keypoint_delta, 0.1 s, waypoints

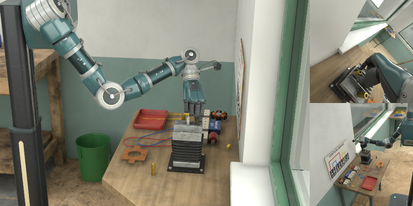R 154 649 1534, 0 100 0, 15 0 -99, 9, tips 16 30 124, 15 65 125, 7 42 73, -10 40 66, -22 39 59. Base. Camera 829, 0 36 93, 100 0 0

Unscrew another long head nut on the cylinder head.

R500500501501500494499500506t499503500i501495500m500501501r500500500l501500501 B500500500
